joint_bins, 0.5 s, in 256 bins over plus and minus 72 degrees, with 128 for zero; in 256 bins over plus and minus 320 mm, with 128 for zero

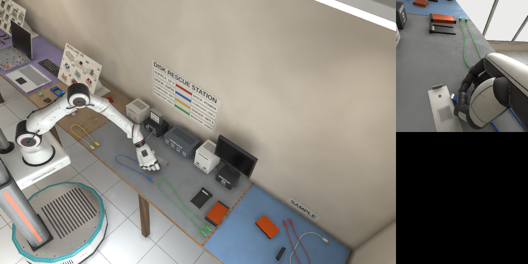R joints 25 47 101 113 -43 -5, 604 -396 5, 36 -15 -92, -40 -92 -1, 0, tips 26 60 151, 28 76 155, 9 62 96, -14 58 85, -31 57 77. Torso joints 563. Base. Camera -83 -1258 1550, 52 44 -73, 72 -69 11

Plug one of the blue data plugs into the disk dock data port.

128 128 128 128 128 128 52 127 114 131 126 140 131 128 128 132 128 128 130 128 127 131 128 128 128 128
